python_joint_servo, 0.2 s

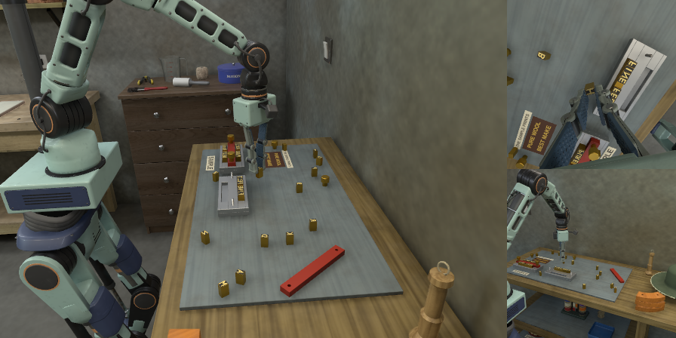R joints 32 30 36 102 -20 55 61, 515 -39 96, 1 1 -100, -76 -65 -1, 15. Torso joints 416. Base. Camera 460 -929 517, 5 90 -44, 100 -7 -3
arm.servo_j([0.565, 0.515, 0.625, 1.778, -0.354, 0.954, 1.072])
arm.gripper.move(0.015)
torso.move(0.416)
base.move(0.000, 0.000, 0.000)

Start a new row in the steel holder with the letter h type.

arm.servo_j([0.632, 0.387, 0.552, 1.935, -0.258, 0.888, 1.319])
arm.gripper.move(0.009)
